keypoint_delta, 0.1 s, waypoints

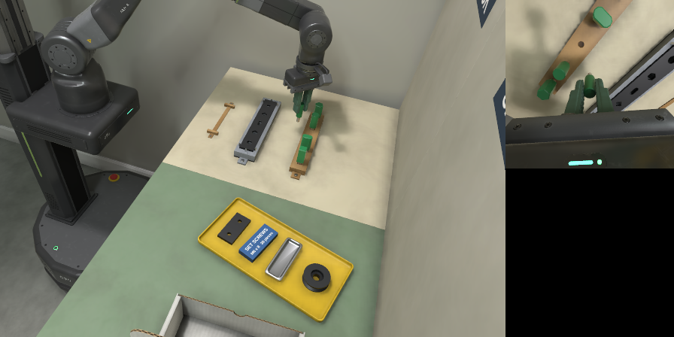R 188 672 905, 0 100 0, -89 0 -45, 16. Base. Camera 773, 6 72 70, 100 -8 0

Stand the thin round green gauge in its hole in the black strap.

R438502574485501494513500509 B500500500
